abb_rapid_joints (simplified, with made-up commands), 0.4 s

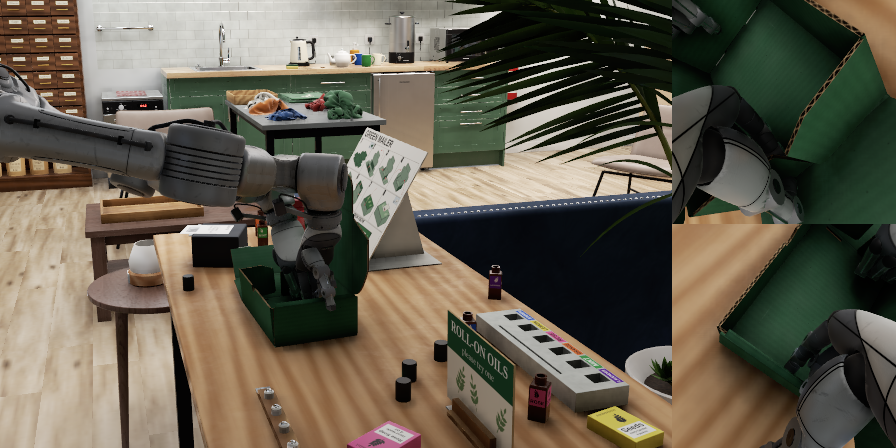R joints 72 41 -79 91 83 -73 -32, 656 -157 69, 6 -52 -85, -7 85 -52, 49, tips 11 7 134, 16 96 135, 6 48 83, -11 44 72. L joints 48 33 -53 91 61 -67 -37, 668 98 6, 20 22 -95, -5 97 22, 0, tips 18 -39 122, 21 -54 121, 7 -49 68, -11 -48 61. Torso joints 719. Base. Camera 330 -1429 571, 26 93 -26, 96 -27 -1
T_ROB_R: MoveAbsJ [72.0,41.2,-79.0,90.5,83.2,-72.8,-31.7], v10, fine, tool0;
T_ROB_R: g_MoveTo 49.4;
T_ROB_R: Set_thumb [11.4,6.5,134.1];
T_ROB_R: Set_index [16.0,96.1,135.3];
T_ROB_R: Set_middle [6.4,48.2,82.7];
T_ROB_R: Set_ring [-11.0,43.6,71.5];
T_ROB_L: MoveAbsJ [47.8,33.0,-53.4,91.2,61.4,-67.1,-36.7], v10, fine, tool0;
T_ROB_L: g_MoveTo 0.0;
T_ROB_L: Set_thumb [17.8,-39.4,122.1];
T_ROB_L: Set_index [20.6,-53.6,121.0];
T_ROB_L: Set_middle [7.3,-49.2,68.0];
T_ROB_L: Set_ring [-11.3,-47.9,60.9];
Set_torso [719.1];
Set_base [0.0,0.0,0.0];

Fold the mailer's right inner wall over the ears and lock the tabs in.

T_ROB_R: MoveAbsJ [72.0,40.5,-79.9,89.9,82.7,-73.8,-31.3], v10, fine, tool0;
T_ROB_R: g_MoveTo 33.6;
T_ROB_R: Set_thumb [11.2,6.5,134.2];
T_ROB_R: Set_index [17.2,82.1,135.4];
T_ROB_R: Set_middle [6.2,50.6,87.4];
T_ROB_R: Set_ring [-11.0,43.0,71.6];
T_ROB_L: MoveAbsJ [47.7,33.5,-53.0,91.5,61.8,-67.1,-36.6], v10, fine, tool0;
T_ROB_L: g_MoveTo 0.4;
T_ROB_L: Set_thumb [21.0,-65.6,110.4];
T_ROB_L: Set_index [23.6,-36.8,109.4];
T_ROB_L: Set_middle [7.2,-49.2,67.5];
T_ROB_L: Set_ring [-10.7,-47.1,59.9];
Set_base [0.0,-0.1,0.0];
